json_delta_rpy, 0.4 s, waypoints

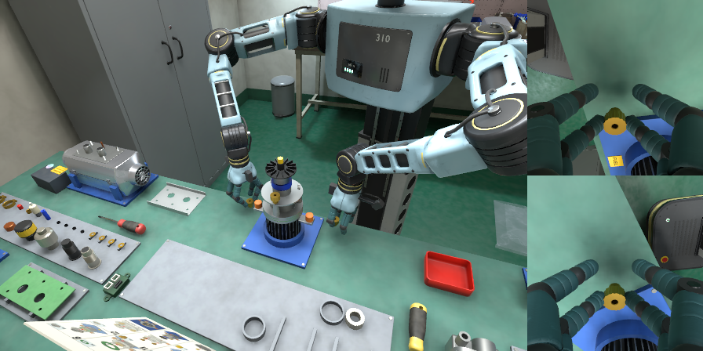R 425 -182 48, 0 8 -100, -99 11 0, 31, tips 19 -24 131, 19 24 131, -19 16 130, -19 -17 130. L 305 94 53, 2 -7 -100, 96 27 -1, 32, tips 19 24 131, 19 -24 131, -19 -17 131, -19 17 131. Base. Camera 825 423 693, -49 -62 -61, -75 66 -8

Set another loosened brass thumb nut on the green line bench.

{"right": {"position": {"x": 0.2, "y": -1.3, "z": -26.5}, "rotation": {"roll": 0.0, "pitch": -0.5, "yaw": 0.0}, "thumb": {"thumb_x": 0.0, "thumb_y": -0.2, "thumb_z": 0.0}, "index": {"index_x": 0.0, "index_y": 0.3, "index_z": 0.1}, "middle": {"middle_x": 0.0, "middle_y": -20.8, "middle_z": -9.9}, "ring": {"ring_x": 0.0, "ring_y": 22.0, "ring_z": -10.0}}, "left": {"position": {"x": -1.3, "y": 3.5, "z": -31.0}, "rotation": {"roll": -0.1, "pitch": -0.4, "yaw": -1.8}, "thumb": {"thumb_x": 0.0, "thumb_y": 0.1, "thumb_z": 0.0}, "index": {"index_x": 0.0, "index_y": -0.1, "index_z": -0.8}, "middle": {"middle_x": 0.0, "middle_y": 21.8, "middle_z": -10.0}, "ring": {"ring_x": 0.0, "ring_y": -21.7, "ring_z": -10.0}}, "base": {"forward": -0.1, "left": 0.0, "turn_left": 0.0}}
